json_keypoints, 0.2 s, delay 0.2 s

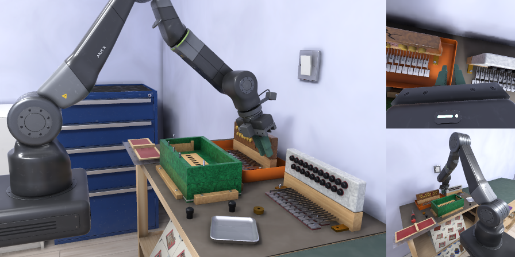R 683 -43 88, 42 -1 -91, 24 -96 12, 17. Base. Camera 161 -893 387, 32 92 -23, 95 -32 1
{"arm": {"points": [632.4, -42.0, 197.3, 678.4, -25.8, 86.1, 687.2, -61.1, 90.6]}, "base": [0.0, 0.0, 0.000]}

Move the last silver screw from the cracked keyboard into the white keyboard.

{"arm": {"points": [632.4, -34.4, 196.6, 691.5, -14.6, 92.4, 676.8, -47.3, 84.3]}}
